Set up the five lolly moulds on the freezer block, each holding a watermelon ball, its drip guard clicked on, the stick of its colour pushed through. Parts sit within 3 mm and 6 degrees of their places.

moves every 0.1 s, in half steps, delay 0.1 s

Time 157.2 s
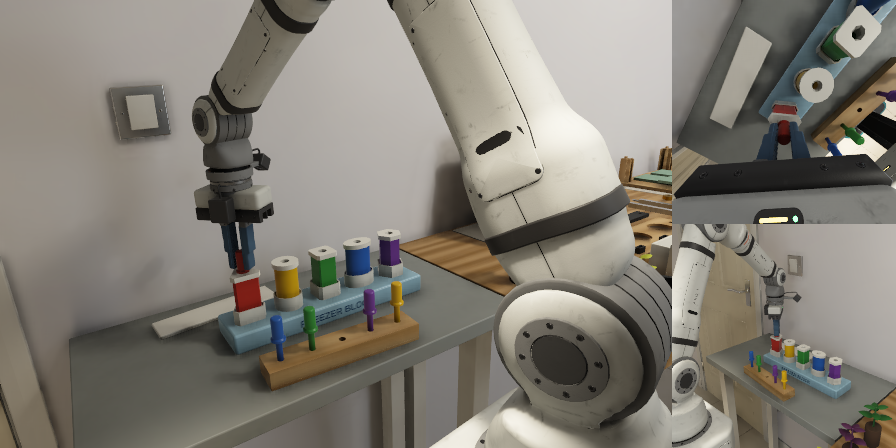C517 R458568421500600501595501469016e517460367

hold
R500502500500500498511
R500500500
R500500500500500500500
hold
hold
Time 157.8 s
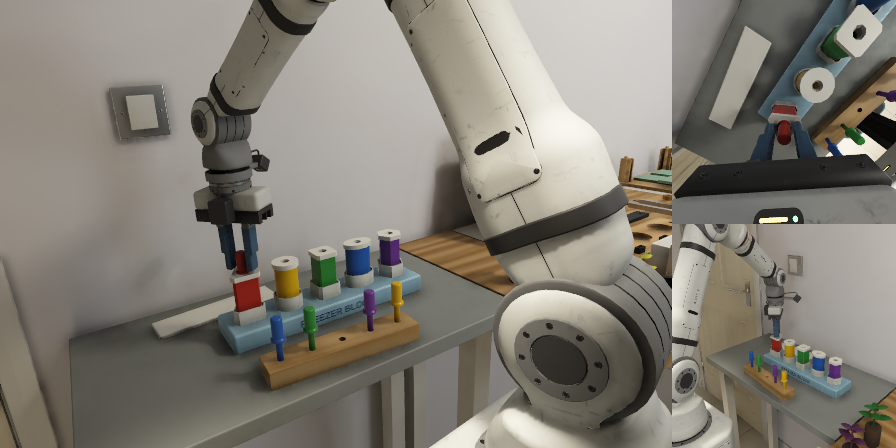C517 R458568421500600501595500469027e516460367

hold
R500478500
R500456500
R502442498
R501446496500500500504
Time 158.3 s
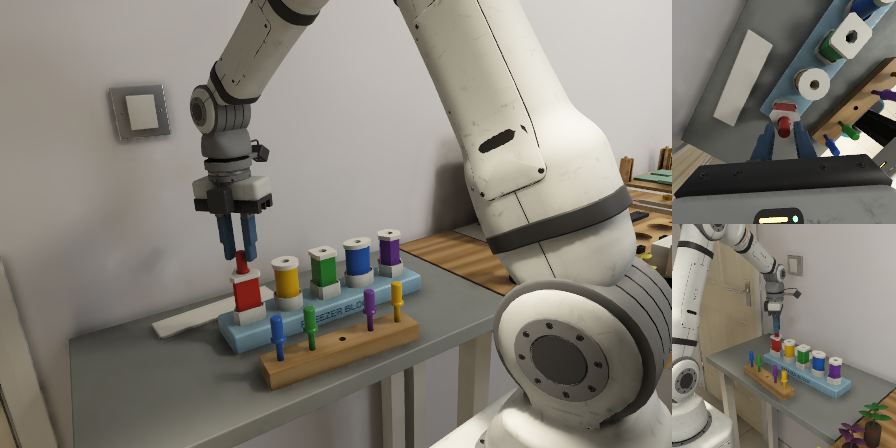C517 R458562421500600501595501469027e518459365

R505460491
R510472481
R525484457
R538490435
R550500417
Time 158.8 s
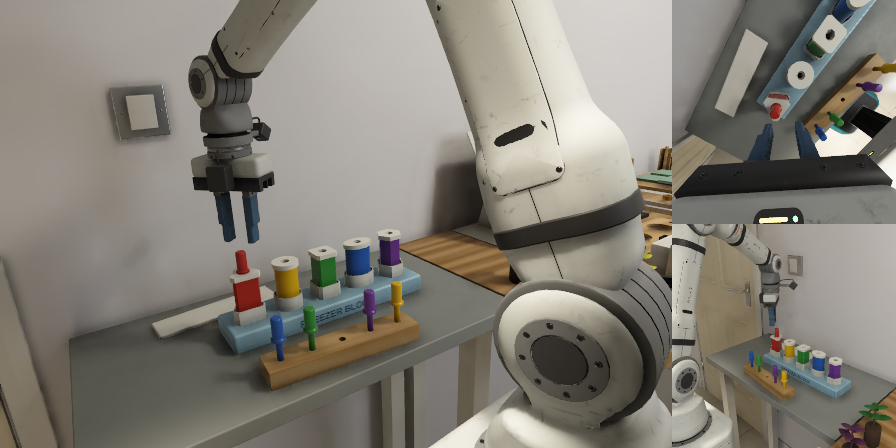C517 R462554415500600501595501469031e523455360

R554514411
R548534416498500500500
R542550428
R530560450
R518562470
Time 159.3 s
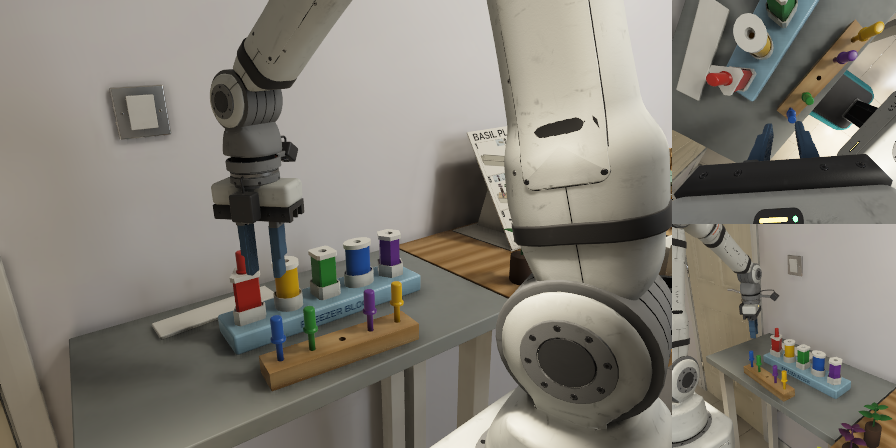C517 R474562395499600501595501469031e534450348

R508552485
R503536494
R502518498
hold
hold
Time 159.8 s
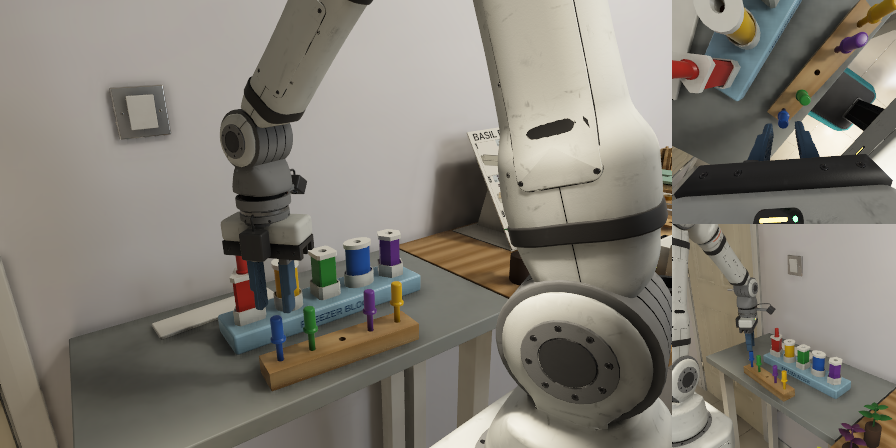C517 R475571392500600501595501469031e531451349

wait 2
R498510500
R498522500
R500532500
R500536500
R502534500
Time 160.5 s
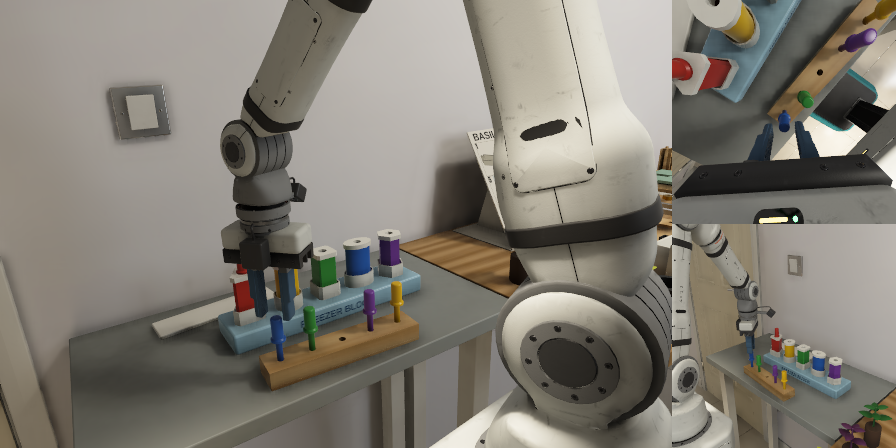C517 R475575392500600501595501469031e529452351

R500530500
R500520500
R500512500500500500479
R500506500
hold
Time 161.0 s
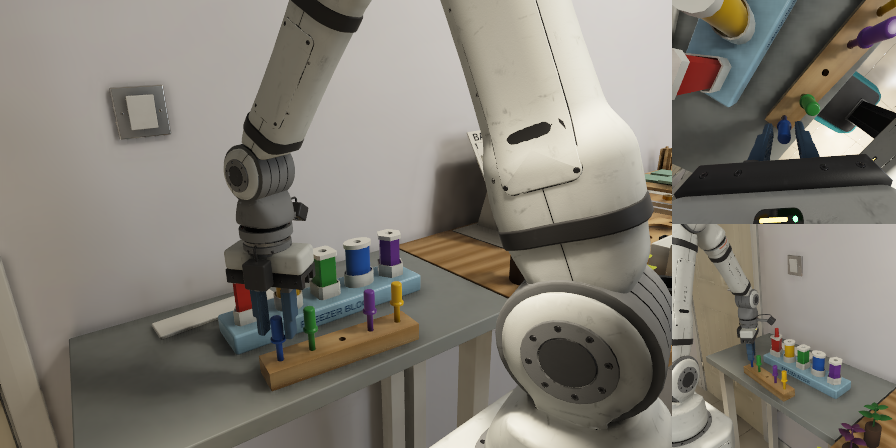C517 R475582392500600501595501469029e525454354

R500502500
hold
hold
R500502500500500500493
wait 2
R500480500
R500456500
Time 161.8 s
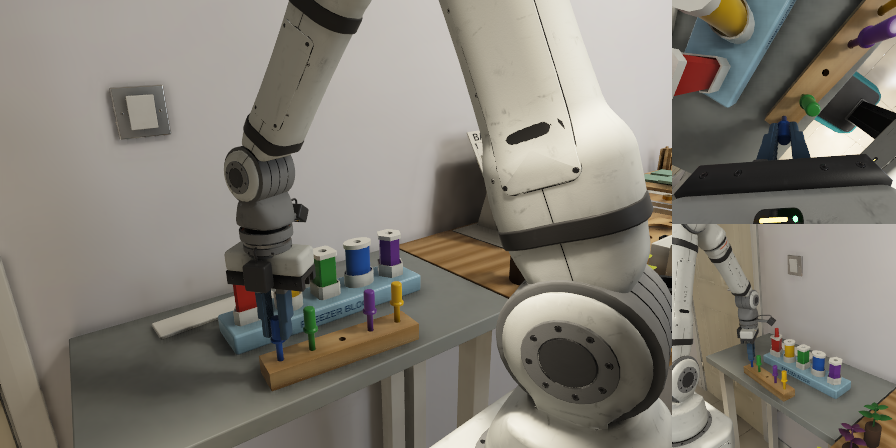C517 R475582392500600501595500469016e525454355

R502432504
R507420511
R516422530
R526430549
R537446570
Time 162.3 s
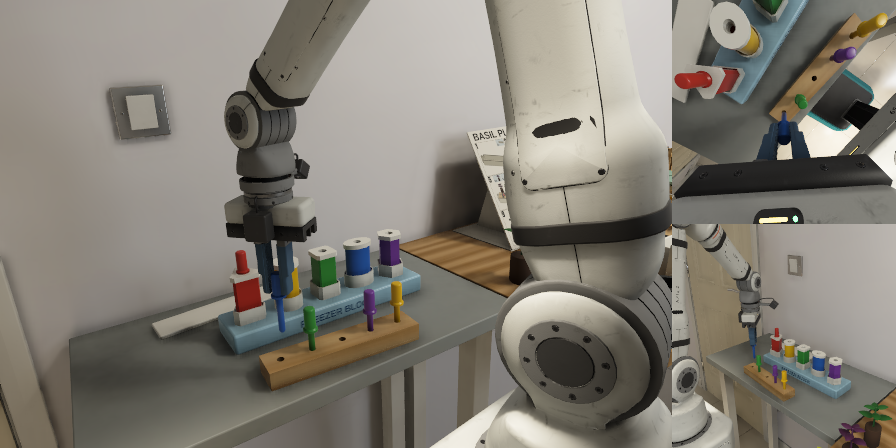C517 R477565396499600501595501469016e534450348

R542456583
R547468589
R548476593
R550484593
R550488595
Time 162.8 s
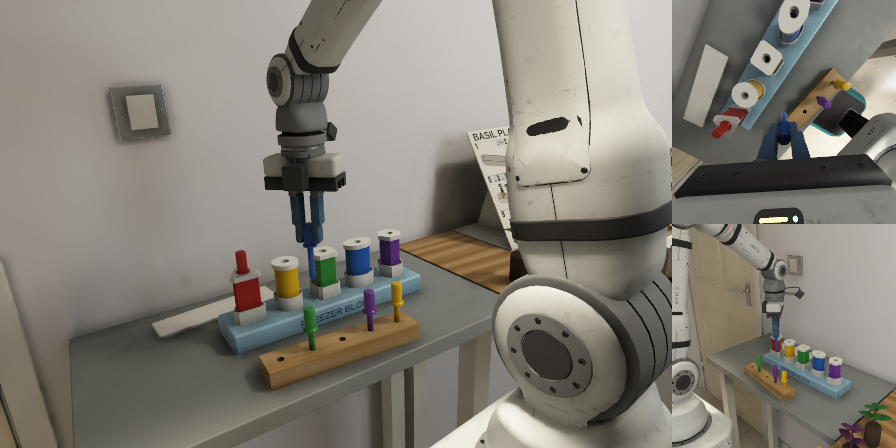C517 R488555417499600500595501469016e537451351

R550488595
R550490595
R547490587
R542492578
R532492563
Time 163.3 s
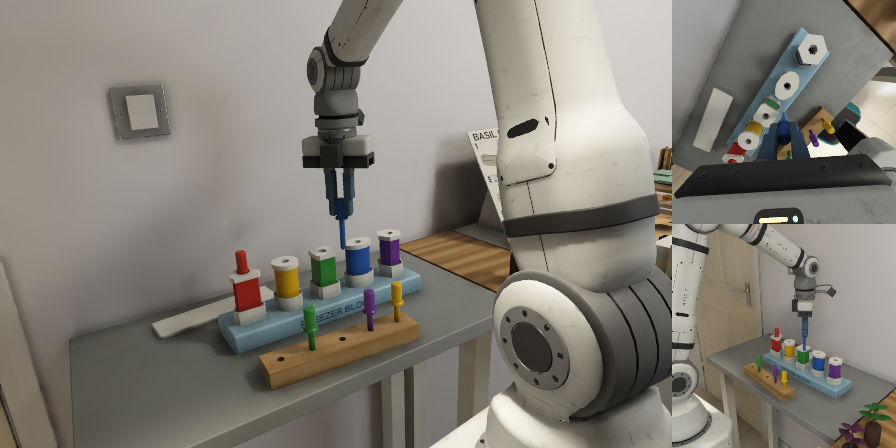C517 R500552441500600500595500469016e537453363

R524494549
R516496532
R510498519
hold
hold
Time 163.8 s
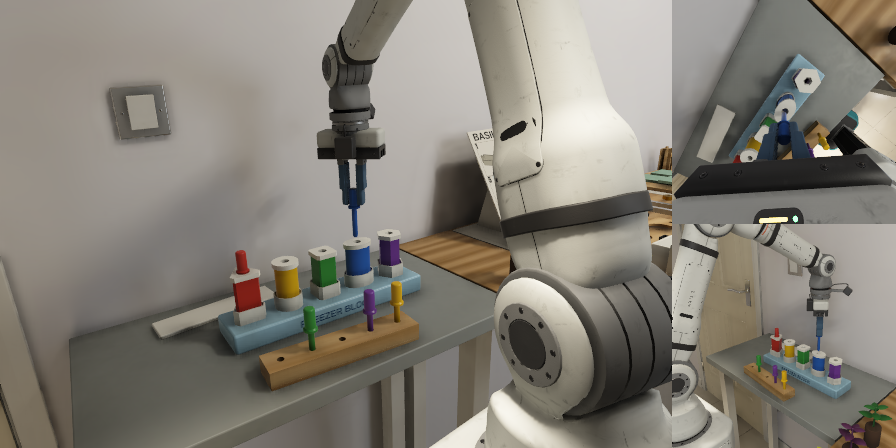C517 R505551450500600501595500469016e537456370

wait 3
R502506500
R504512500502500500500
R504524500
R502532498
R500536500
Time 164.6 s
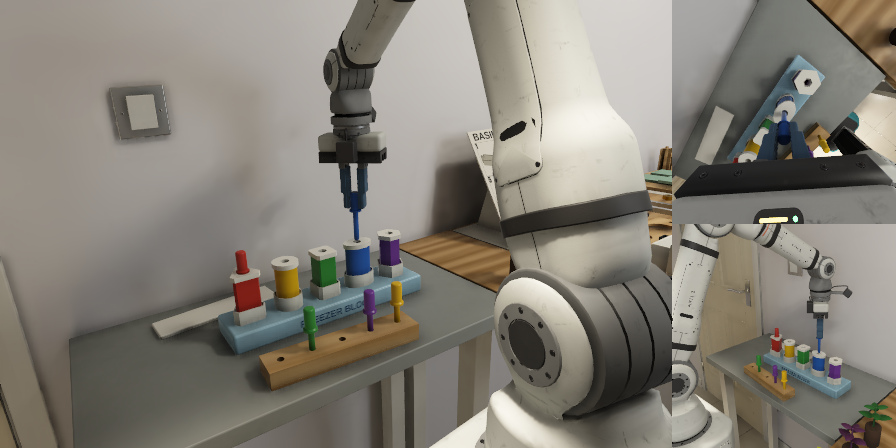C517 R506554450500600501595500469016e537456371

R500536500
R500536500
R500536500
R500534500
R500528500
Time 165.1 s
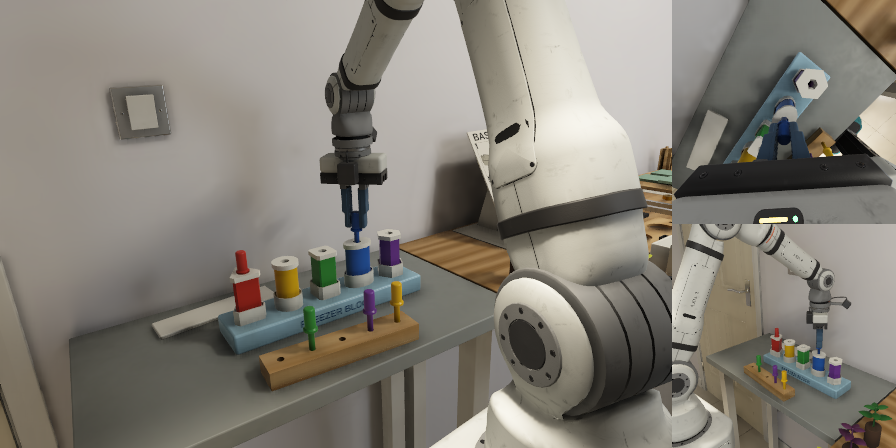C517 R506563450500600501595500469016e535458374

R500518500
R500512500
hold
hold
hold
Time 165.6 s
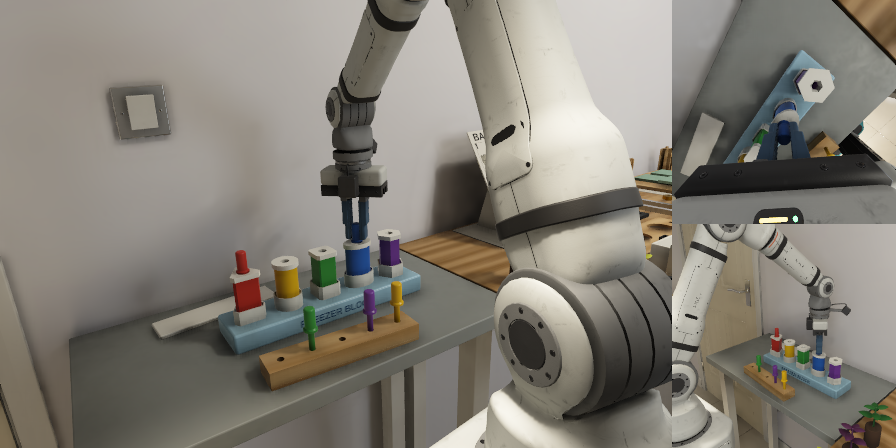C517 R506568450500600502595500469016e534459376

R500500498500500500511
R500498500
R500498500
hold
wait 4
R500478500
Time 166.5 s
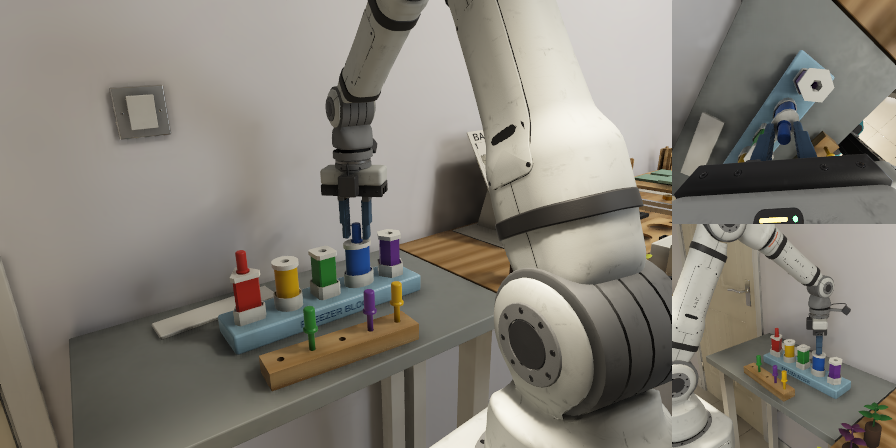C517 R506567450500600502595500469027e534459376

R500454500
R501434496
R503434492500500500504
R506448485
R511464472
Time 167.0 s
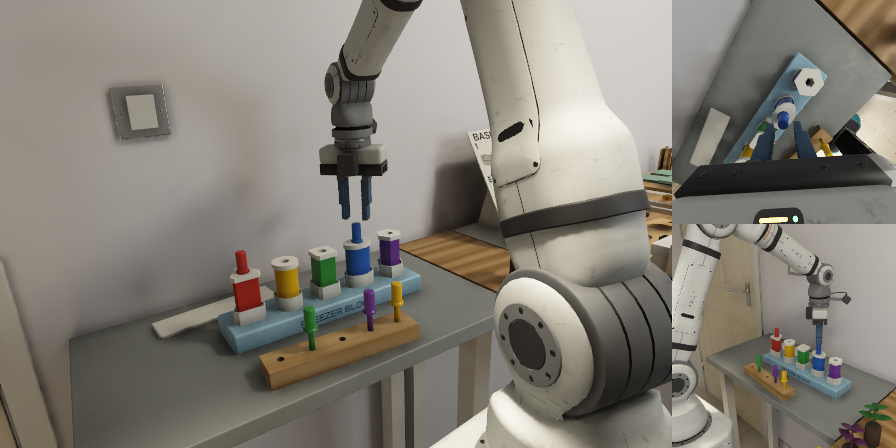C517 R506557449500600502595501469027e536456371

R521480445
R533490421
R539506405498500500500
R540522400
R537542405
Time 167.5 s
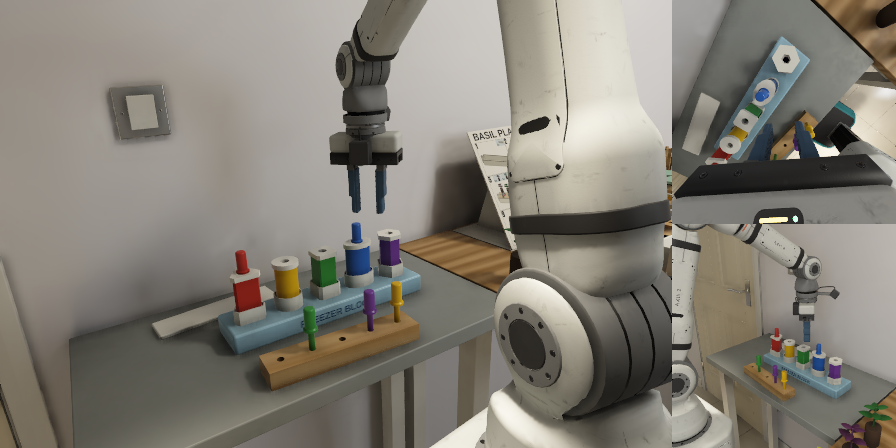C517 R512552434500600502595501469031e542451356

R534556413
R526568436
R517568462
R508554483
R501536492
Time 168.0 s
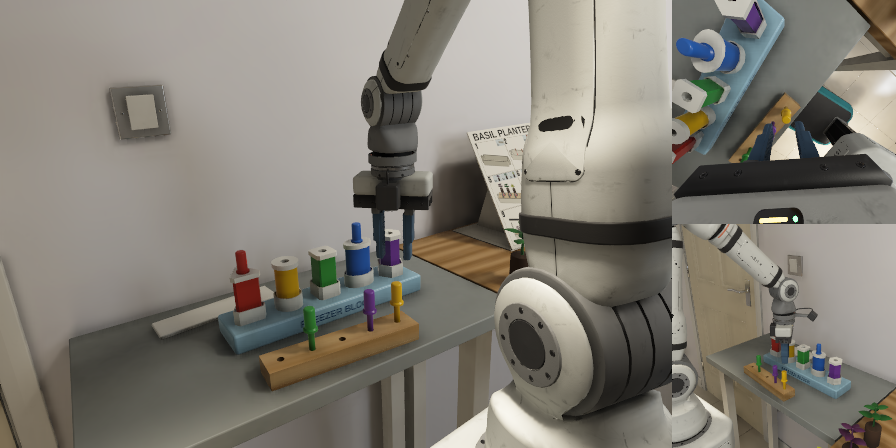C517 R520566416500600501595501469031e545449348

R500518498
hold
hold
R500500500
hold
hold
